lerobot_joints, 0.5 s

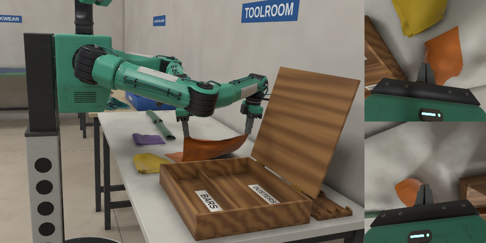R joints 75 32 -72 71 80 -94 -141, 713 -223 990, -5 9 -99, -4 -100 -9, 2. L joints 83 -14 -94 88 73 -92 80, 438 -223 990, 19 5 -98, 36 93 12, 1. Torso joints 702. Base. Camera 31 -1516 1378, 28 93 -24, 96 -28 4
{"right_j1.pos": 74.7, "right_j2.pos": 31.8, "right_j3.pos": -72.0, "right_j4.pos": 71.1, "right_j5.pos": 80.2, "right_j6.pos": -93.5, "right_j7.pos": -141.0, "right_grip.pos": 2, "left_j1.pos": 83.3, "left_j2.pos": -14.0, "left_j3.pos": -94.0, "left_j4.pos": 87.6, "left_j5.pos": 73.2, "left_j6.pos": -92.5, "left_j7.pos": 80.4, "left_grip.pos": 1, "t1.pos": 702.1, "forward.pos": 0.0, "left.pos": 0.0, "turn_left.pos": 0.0}

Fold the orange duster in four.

{"right_j1.pos": 82.3, "right_j2.pos": 25.1, "right_j3.pos": -72.8, "right_j4.pos": 69.9, "right_j5.pos": 81.6, "right_j6.pos": -101.2, "right_j7.pos": -134.7, "right_grip.pos": 3, "left_j1.pos": 87.8, "left_j2.pos": -3.9, "left_j3.pos": -86.2, "left_j4.pos": 102.3, "left_j5.pos": 75.6, "left_j6.pos": -98.6, "left_j7.pos": 96.8, "left_grip.pos": 0, "t1.pos": 702.8, "forward.pos": 0.0, "left.pos": 0.0, "turn_left.pos": 0.0}
